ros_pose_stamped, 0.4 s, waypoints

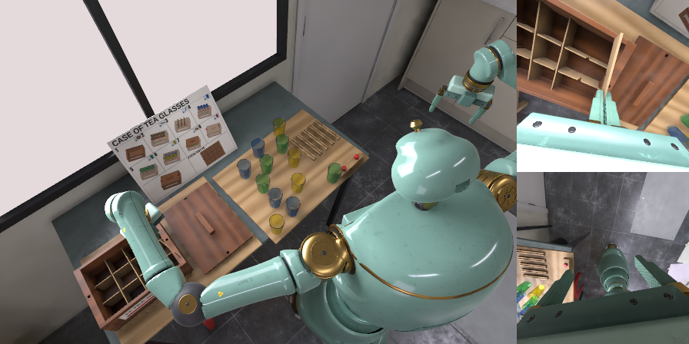R 340 -361 317, 1 0 -100, -74 -67 -1, 110. L 353 647 183, 0 -1 -100, 53 -85 1, 2. Base. Camera -73 417 1066, 50 -14 -85, -35 -94 -5
right_pose: {position: {x: 0.3404, y: -0.3609, z: 0.3167}, orientation: {x: -0.914, y: 0.405, z: -0.003, w: 0.004}}
right_gripper: {position: 0.1100}
left_pose: {position: {x: 0.3530, y: 0.6471, z: 0.1832}, orientation: {x: 0.962, y: 0.273, z: -0.003, w: 0.005}}
left_gripper: {position: 0.0019}
base: {forward: 0.0000, left: 0.0000, turn_left: 0.000}

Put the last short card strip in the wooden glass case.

right_pose: {position: {x: 0.3408, y: -0.3611, z: 0.3166}, orientation: {x: -0.914, y: 0.405, z: -0.003, w: 0.004}}
left_pose: {position: {x: 0.3346, y: 0.7007, z: 0.1732}, orientation: {x: 0.961, y: 0.277, z: -0.001, w: 0.001}}
left_gripper: {position: 0.0000}
